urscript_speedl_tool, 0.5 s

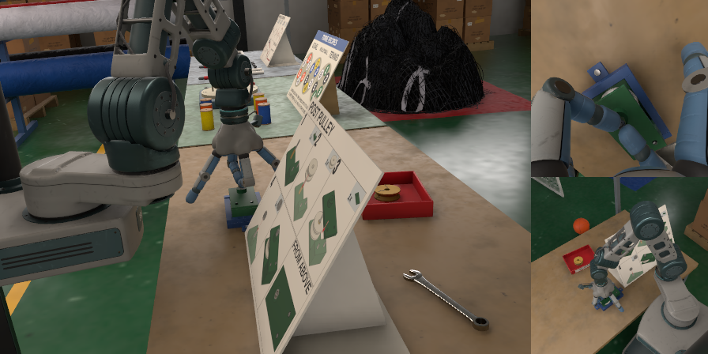R -84 429 1080, 0 100 0, 31 0 -95, 5, tips 0 -12 127, 104 0 152, 0 12 127, -114 0 147. Base. Camera 471, -3 35 94, 100 8 0

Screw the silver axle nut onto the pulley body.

speedl(in_tool([0.000, -0.009, 0.000, 0.01, -0.01, -1.31]), a=5)
rq_move(212)
set_thumb([0.000, -0.020, 0.002])
set_index([0.025, 0.000, -0.017])
set_middle([0.000, 0.025, 0.001])
set_ring([-0.016, 0.000, -0.012])
set_base([0.000, 0.000, 0.000])
